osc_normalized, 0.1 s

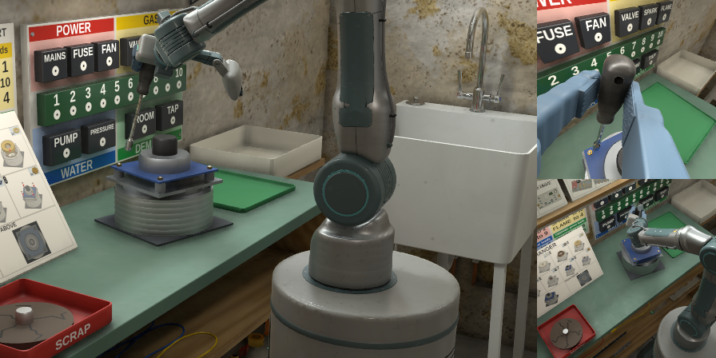R 530 -185 343, 59 -73 -35, -81 -54 -24, 31. Base. Camera -357 1470 632, 34 -90 -27, -93 -36 4

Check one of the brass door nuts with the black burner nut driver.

[-0.002, 0.000, -0.019, 0.000, 0.000, 0.000, 1.00, 0.000, 0.000, 0.000]
